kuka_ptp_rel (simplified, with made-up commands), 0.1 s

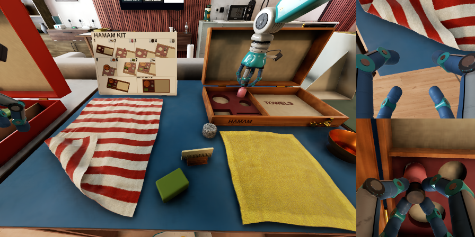R joints 82 49 -117 50 -55 57 65, 570 -429 88, 0 -1 -100, -53 85 -1, 22, tips 0 -19 123, 19 0 123, 0 16 123, -16 0 123. L joints 78 68 -88 126 -97 71 3, 360 251 171, 0 0 -100, 31 -95 0, 55, tips 0 34 123, 34 0 123, 0 -34 123, -34 0 123. Torso joints 484. Base. Head -14 42. Camera 158 -20 324, 72 -18 -67, -24 -97 0

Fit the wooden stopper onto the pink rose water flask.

R: GRIP(25.4)
L: GRIP(55.5)
